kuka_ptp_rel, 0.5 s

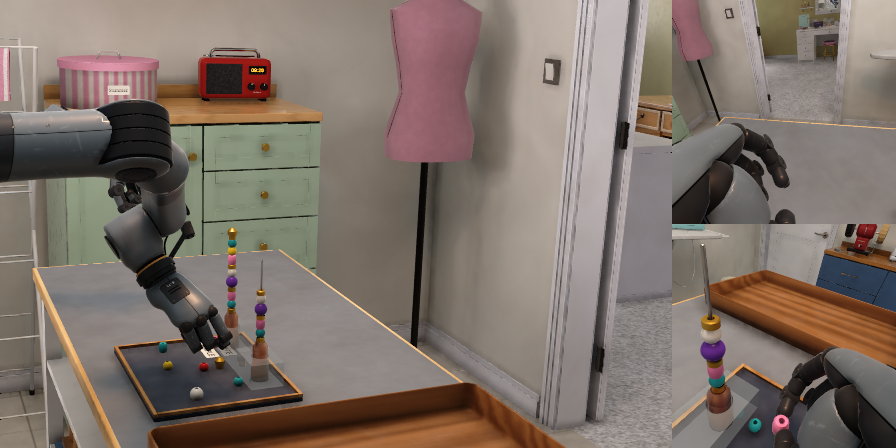R joints 91 38 -103 96 -119 86 -7, 545 -92 76, 41 12 -90, 17 -98 -5, 2, tips 17 32 108, 25 57 109, 6 44 67, -13 41 59. L joints 48 111 -72 138 32 -34 122, 530 293 213, 26 -43 -87, -86 -51 -1, 10, tips 17 -28 107, 26 -64 109, 6 -44 75, -13 -40 66. Torso joints 709. Base. Camera 78 -1494 640, 42 88 -23, 90 -43 4

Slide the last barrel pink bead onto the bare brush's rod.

R: PTP_REL {A1 8.73, A2 12.72, A3 2.99, A4 5.86, A5 3.08, A6 -4.13, A7 -17.64}
R: GRIP(0.4)
R: SET_thumb({thumb_x 0.1, thumb_y -1.9, thumb_z 0.3})
R: SET_middle({middle_x 0.0, middle_y 0.0, middle_z 1.1})
L: GRIP(9.8)
